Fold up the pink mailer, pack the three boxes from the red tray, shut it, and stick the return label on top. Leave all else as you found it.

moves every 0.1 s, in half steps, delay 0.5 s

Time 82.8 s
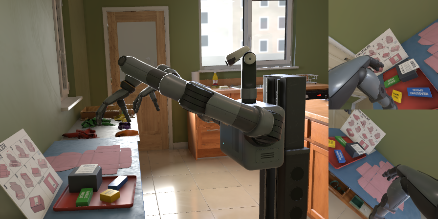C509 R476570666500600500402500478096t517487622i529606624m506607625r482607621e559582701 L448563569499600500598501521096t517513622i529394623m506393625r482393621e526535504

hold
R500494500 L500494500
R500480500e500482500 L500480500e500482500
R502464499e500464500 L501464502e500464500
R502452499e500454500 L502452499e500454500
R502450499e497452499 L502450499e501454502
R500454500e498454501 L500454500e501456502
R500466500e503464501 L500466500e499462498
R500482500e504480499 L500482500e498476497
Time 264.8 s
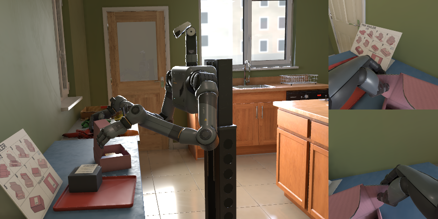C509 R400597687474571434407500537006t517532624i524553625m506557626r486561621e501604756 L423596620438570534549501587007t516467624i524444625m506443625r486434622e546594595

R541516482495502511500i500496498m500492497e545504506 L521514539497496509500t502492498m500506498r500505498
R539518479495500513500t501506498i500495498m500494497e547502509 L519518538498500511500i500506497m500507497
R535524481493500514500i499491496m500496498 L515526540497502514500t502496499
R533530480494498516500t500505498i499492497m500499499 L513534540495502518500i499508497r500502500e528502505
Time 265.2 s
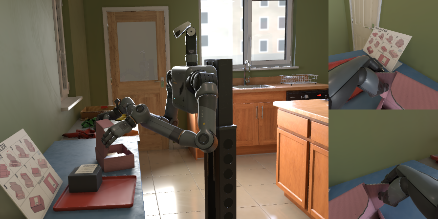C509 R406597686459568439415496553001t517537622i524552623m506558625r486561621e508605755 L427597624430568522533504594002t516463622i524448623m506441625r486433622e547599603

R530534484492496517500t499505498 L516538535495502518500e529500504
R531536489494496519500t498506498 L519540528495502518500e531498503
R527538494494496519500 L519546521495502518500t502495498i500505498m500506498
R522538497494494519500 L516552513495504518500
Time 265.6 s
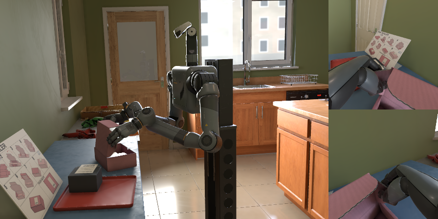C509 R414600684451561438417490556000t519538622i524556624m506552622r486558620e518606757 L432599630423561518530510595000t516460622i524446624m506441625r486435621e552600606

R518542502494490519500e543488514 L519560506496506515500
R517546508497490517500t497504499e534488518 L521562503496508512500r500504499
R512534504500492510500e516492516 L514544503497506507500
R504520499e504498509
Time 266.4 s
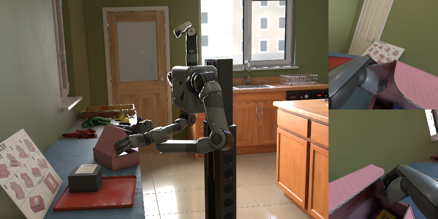C509 R423612686439542432421473554001t518539622i525559625m506552622r486558620e536602763 L439608635410540516529529591000t517457620i524443625m506438626r486432622e563597602

R497500499t500498502i500503501m500499501r500498501
Rt500500502r500497501
Rm500499501r500496500
Rt501501500i500499500m500501500r501493500 L498500501500500500500m500507498
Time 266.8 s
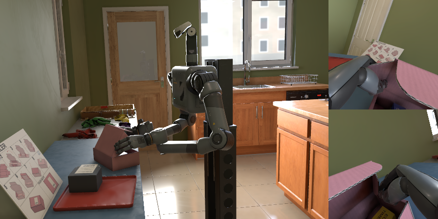C509 R423613685440541431420473553000t517541622i524552624m506553623r486559620e536602763 L439609635410540516529529591000t518457620i524443625m506438626r486432622e563597602

Rt501505498i500496499m500499499r501492500
Rt501510496i499493498m500498499 Lt501495499m500506498
Rt501510495i499493497m500497498 Li499506498m500505498
Rt501510496i499492497m500496499r500498500
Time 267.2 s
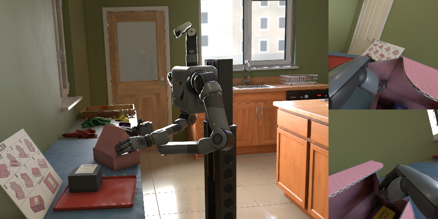C509 R423613685440541431420473553000t517540624i524555624m506552625r487556621e536602763 L440611635410540516529528591000t518457620i524443625m506439626r486434621e564597602

R500502500t501507497i499493497m500497499 Lt501494498
Rt500499500i500498499m500499500 L499512503502502496500
L501518502
L501518502
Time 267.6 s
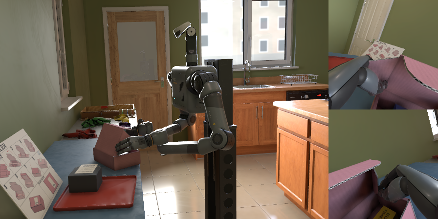C509 R423612685440541431420473553000t517544622i524554624m506551624r487548621e536602763 L440610635410540516529529591000t517458621i524444625m506440625r486435621e564597602

Ri500498500
L497500499500500500500
hold
hold
Rr500504500
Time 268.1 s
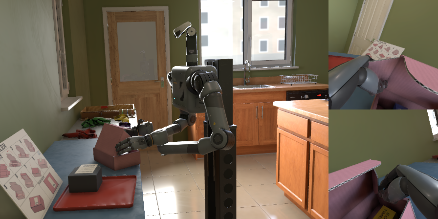C509 R423613685440541431420473553000t517541622i524554624m506551624r487548621e536602763 L440610635410540516529528591000t518458621i524444625m506440625r486435621e564597602

Ri500498499
L501508502
L502516503502502496500
L502522503503502493500
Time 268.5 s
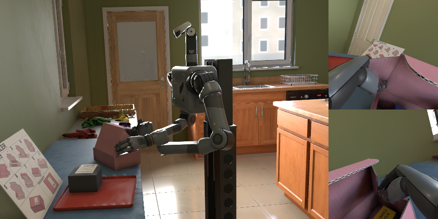C509 R422613685440542431420473553000t517541622i524554625m506551624r487548621e536602763 L440610634410540516529529591000t517458621i524444625m506440625r486435621e564597602

L502520503
R497500499r500496500
hold
hold
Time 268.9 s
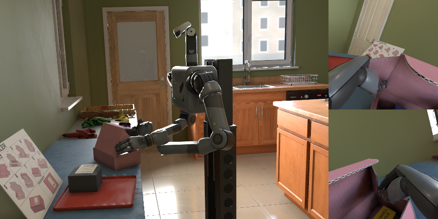C509 R423613685440542431420473553000t517541622i524553624m506551624r487551621e536602763 L440610635410540516529528591000t518458621i524444625m506440625r486435621e564597602

hold
hold
R499500498
hold
